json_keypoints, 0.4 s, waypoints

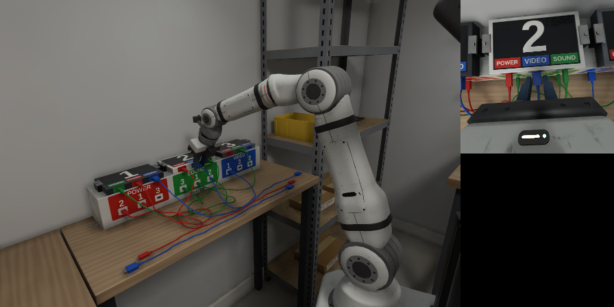R 647 -182 131, 48 -19 -85, -36 -93 0, 23. Camera 94 611 481, 44 -84 -31, -89 -45 -5
{"arm": {"points": [589.2, -158.9, 233.1, 655.0, -161.8, 130.5, 639.4, -201.8, 130.6]}}

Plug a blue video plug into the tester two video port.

{"arm": {"points": [582.7, -155.5, 237.3, 649.2, -156.7, 134.6, 631.4, -201.1, 134.7]}}
